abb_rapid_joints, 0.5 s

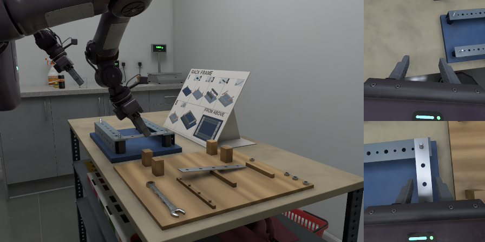R joints 107 11 -114 111 -69 -21 9, 480 -8 80, 50 -1 -86, -1 -100 0, 44. L joints 110 121 -82 133 -80 8 -87, 358 433 217, 56 -11 -82, -20 -98 0, 60. Torso joints 721. Base. Camera 162 -903 309, 45 87 -20, 89 -46 -1
T_ROB_R: MoveAbsJ [107.4,11.1,-114.4,110.6,-69.1,-21.1,8.8], vmax, fine, tool0;
T_ROB_R: g_MoveTo 44.4;
T_ROB_L: MoveAbsJ [109.6,121.2,-82.2,133.1,-79.8,8.4,-86.7], vmax, fine, tool0;
T_ROB_L: g_MoveTo 60.3;
Set_torso [721.3];
Set_base [0.0,0.0,0.0];

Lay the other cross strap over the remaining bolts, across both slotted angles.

T_ROB_R: MoveAbsJ [112.9,20.6,-114.5,114.9,-68.1,-18.1,2.9], vmax, fine, tool0;
T_ROB_L: MoveAbsJ [109.7,121.0,-81.9,133.2,-80.0,8.5,-86.4], vmax, fine, tool0;
Set_torso [720.1];
Set_base [0.0,-0.2,0.0];
